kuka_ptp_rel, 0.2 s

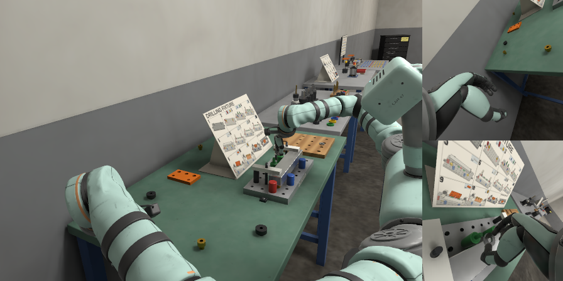R joints 94 88 -72 120 114 -127 155, 496 -359 124, 0 -1 -100, 50 -86 1, 12, tips 14 22 91, 14 55 92, 5 37 54. L joints 77 90 -44 85 130 -83 10, 571 398 193, 0 0 -100, -86 50 0, 40, tips 13 -13 105, 20 -66 105, 6 -66 105. Torso joints 174. Base. Camera 149 703 589, 49 -80 -34, -86 -51 -4

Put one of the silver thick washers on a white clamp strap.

R: PTP_REL {A1 0.40, A2 -3.37, A3 1.43, A4 0.86, A5 -1.14, A6 1.31, A7 -3.64}
R: GRIP(0.0)
L: GRIP(40.5)
